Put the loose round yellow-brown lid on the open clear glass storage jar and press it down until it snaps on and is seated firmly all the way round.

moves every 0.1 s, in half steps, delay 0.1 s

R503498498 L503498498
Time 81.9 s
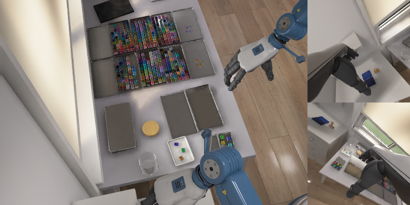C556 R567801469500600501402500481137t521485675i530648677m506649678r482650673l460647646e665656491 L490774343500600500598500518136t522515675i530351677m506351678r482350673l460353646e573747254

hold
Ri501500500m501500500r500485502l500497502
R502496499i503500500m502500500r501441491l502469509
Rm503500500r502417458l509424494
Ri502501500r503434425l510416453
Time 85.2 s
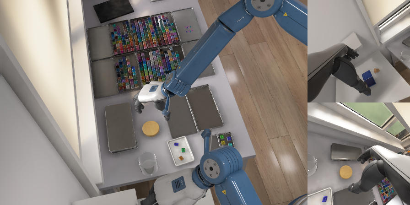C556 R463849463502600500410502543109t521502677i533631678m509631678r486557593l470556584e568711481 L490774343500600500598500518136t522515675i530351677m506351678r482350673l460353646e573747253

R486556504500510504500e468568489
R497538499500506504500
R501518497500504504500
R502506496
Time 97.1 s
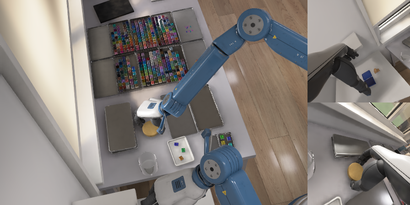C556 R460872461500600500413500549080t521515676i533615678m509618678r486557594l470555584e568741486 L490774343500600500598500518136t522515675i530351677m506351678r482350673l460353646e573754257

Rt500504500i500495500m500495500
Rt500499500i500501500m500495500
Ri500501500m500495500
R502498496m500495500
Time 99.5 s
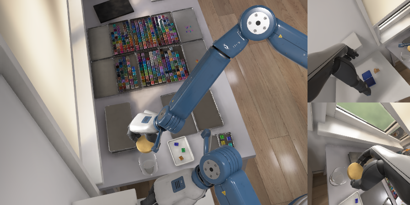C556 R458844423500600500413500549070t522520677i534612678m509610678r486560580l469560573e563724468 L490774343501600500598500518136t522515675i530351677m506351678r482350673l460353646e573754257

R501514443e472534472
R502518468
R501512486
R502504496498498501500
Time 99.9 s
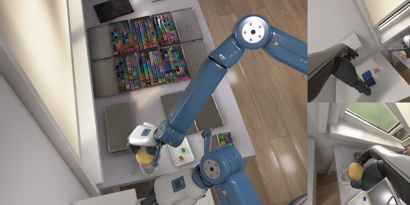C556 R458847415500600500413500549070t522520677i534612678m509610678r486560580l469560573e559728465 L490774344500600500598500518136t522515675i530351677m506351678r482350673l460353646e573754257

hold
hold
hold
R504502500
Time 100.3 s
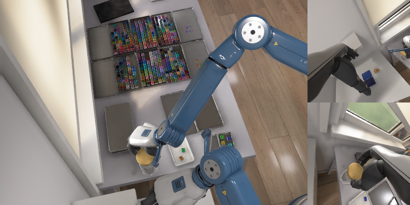C556 R458847415500600500412500548070t522520677i534612678m509610678r486560580l469560573e560728465 L490774343500600500598500518136t522515675i530351677m506351678r482350673l460353646e573754257

R506510499
R508514498
R506512499
R504510500
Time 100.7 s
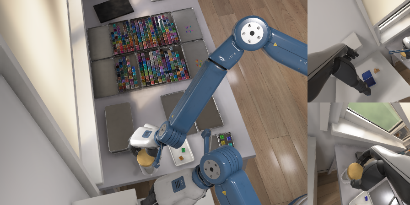C556 R459850415500600500412500548070t522520677i534612678m509610678r486560580l469560573e559729465 L490774343500600500598500518136t522515675i530351677m506351678r482350673l460353646e573754257

R503510498
R503510498
R502510499
R502512499
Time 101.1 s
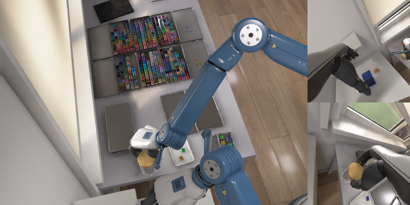C556 R459853415500600500412500548070t522520677i534612678m509610678r486560580l469560573e558730465 L490774343500600500598500518136t522515675i530351677m506351678r482350673l460353646e573754257

R502514499
R503516498
R504520500
R504520500
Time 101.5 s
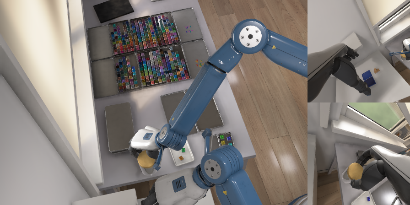C556 R459854415499600499412500548070t521520677i534612678m509610677r486560580l469560573e558731464 L490774343500600500598500518136t522515675i530351677m506351678r482350673l460353646e573754257

R504518500
R504508500
R504496500
R504488500
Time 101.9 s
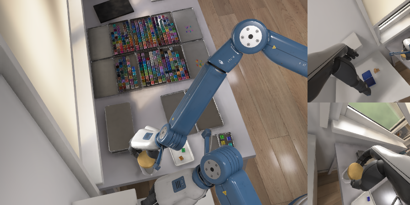C556 R459854415500600499412500548070t521520677i534612678m509610677r486560580l469560573e558731464 L490775343500600500598500518136t522515675i530351677m506351678r482350673l460353646e573755257

R503484498
R503482498
hold
hold
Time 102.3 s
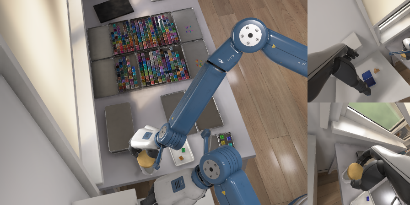C556 R459852415500600500412500548071t521519677i534612678m509610678r486560580l469560573e559730465 L490774343500600500598500518136t522515675i530351677m506351678r482350673l460353646e573754257

hold
hold
hold
hold
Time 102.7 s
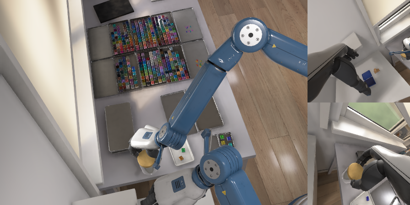C556 R459852415500600500412500548071t521519677i534612678m509610678r486560580l469560573e559730465 L490774344500600500598500518136t522515675i530351677m506351678r482350673l460353646e573754257

R503502498
R503508498
R504508500
R502500499
hold
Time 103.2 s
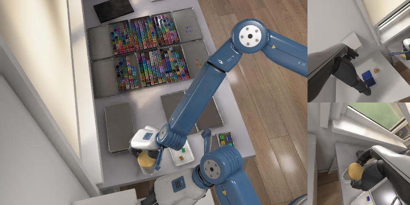C556 R459854415500600500412500548070t521519677i534612678m509610678r486560580l469560573e558731465 L490774343500600500598500518136t522515675i530351677m506351678r482350673l460353646e573754257

hold
Rt502532495i499484498m499485497
Rt501511499i500495499m500495499
Rt500499500i500501500m501500500
Rm500501500
Ri500501500
Rt501500500i500501500m500501500
Rt501498500i500503500m500503500
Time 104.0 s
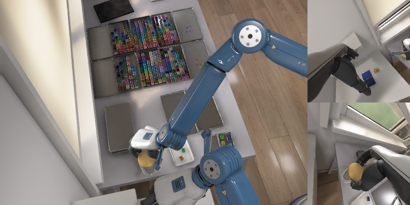C556 R459854415500600500412500548076t520517677i534614678m509612678r486560580l469560573e558731464 L490774343500600500598500518136t522515675i530351677m506351678r482350673l460353646e573754257

Rt501494500i500506500m500507500r500499502l501498503
Rt501492500i500509500m500510500r500499505l500498504
Rt500492500i500510500m500510500r500499504l501497507
Rt500493500i500510500m500510500r500498509l500499505
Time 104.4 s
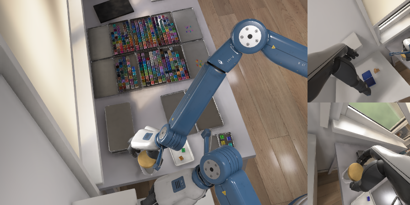C556 R459854414500600500412500548094t521509677i534624678m509623678r486559584l469557577e558731464 L490774343500600500598500518136t522515675i530351677m506351678r482350673l460353646e573754257

Rt500493500i500509500m500508500l500501504
Ri500504500r500499506l501500502
Rr500500503l501500502
Rm500501500r500500502
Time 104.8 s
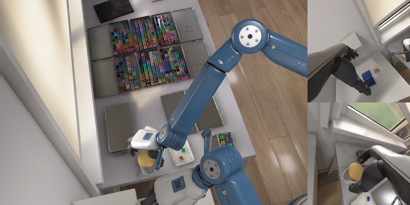C556 R459854414500600500412500548109t521502677i534631678m509631678r486557593l469557582e558731464 L490774343500600500598500518136t522515675i530351677m506351678r482350673l460353646e573754257

Rl500499502
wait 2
R503492501l501499501
R503484498
R503472498
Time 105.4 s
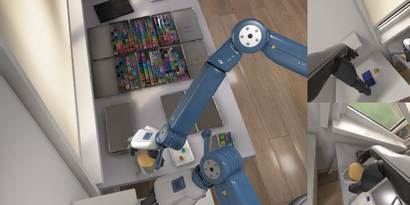C556 R459853415500600500412500548109t521501677i534631678m509631678r486557594l470555584e558730465 L490774343500600500598500518136t522515675i530351677m506351678r482350673l460353646e573754257

R503456498
R503440498
R509426495
R512416493
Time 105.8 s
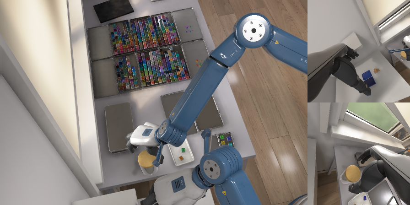C556 R459844414499600499412500548109t521502677i534631678m509631678r486557594l470555584e560727466 L490774343500600500598500518136t522515675i530351677m506351678r482350673l460353646e573754257

R519418489
R524428486
R522444487
R519458489
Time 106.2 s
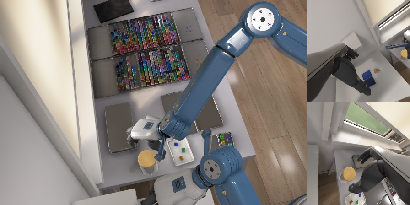C556 R463828412499600500412499548109t521502677i534631678m509631678r486557594l470555584e566717469 L490774343500600500598500518136t522515675i530351677m506351678r482350673l460353646e573754257

R510478494
hold
hold
R503498498
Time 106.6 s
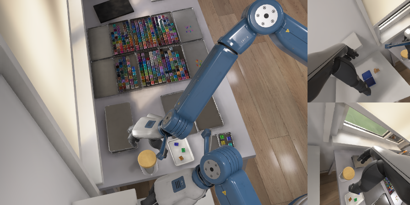C556 R464825412500600500412500548109t521502677i534631678m509631678r486557594l470555584e567715469 L490774343500600500598500518136t522515675i530351677m506351678r482350673l460353646e573754257

hold
hold
hold
hold
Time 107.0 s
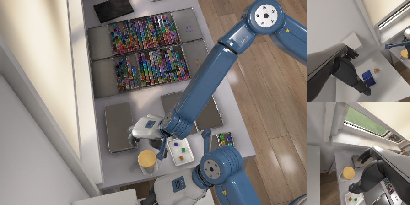C556 R464825411500600500412500548109t521502677i534631678m509631678r486557594l470555584e567715469 L490774343500600500598500518136t522515675i530351677m506351678r482350673l460353646e573754257

hold
hold
hold
hold
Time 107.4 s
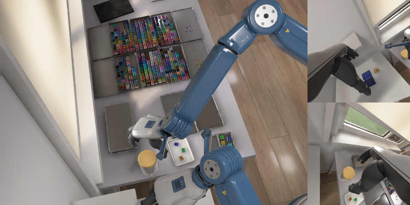C556 R464825412500600500412500548109t521502677i534631678m509631678r486557594l470555584e567715469 L490774343500600500598500518136t522515675i530351677m506351678r482350673l460353646e573754257

done
